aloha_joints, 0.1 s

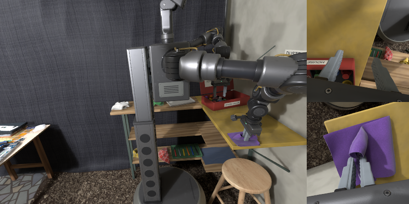R joints 89 33 -123 115 -44 -11 -15, 429 -170 29, 0 26 -97, 1 97 26, 9. L joints 109 20 -118 128 -63 1 106, 403 157 161, 0 0 -100, -100 -3 0, 55. Torso joints 745. Base. Camera -5 -902 548, -5 93 -36, 100 2 -8
[1.897, 0.351, -2.058, 2.242, -1.097, 0.024, 1.848, 0.50, 1.549, 0.571, -2.148, 2.000, -0.768, -0.188, -0.258, 0.08, 0.745, 0.000, 0.000, 0.000]

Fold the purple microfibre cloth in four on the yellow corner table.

[1.897, 0.350, -2.058, 2.242, -1.097, 0.024, 1.848, 0.50, 1.566, 0.570, -2.169, 2.003, -0.752, -0.180, -0.256, 0.22, 0.744, 0.000, 0.000, 0.000]
